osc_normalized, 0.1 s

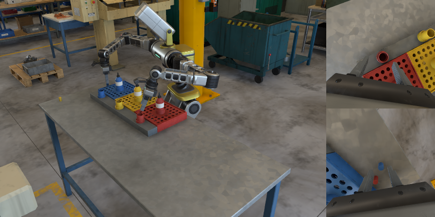R 415 -310 52, 0 0 -100, -13 -99 0, 40. L 352 375 149, 37 -14 -92, -36 -93 0, 67. Base. Camera 757 1774 904, -31 -82 -47, -93 37 -4

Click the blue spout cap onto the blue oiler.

[0.000, 0.000, -0.032, 0.000, 0.000, 0.000, 0.28, -0.025, 0.090, 0.050, 0.011, 0.028, 0.031, -0.22, 0.000, 0.000, 0.000]
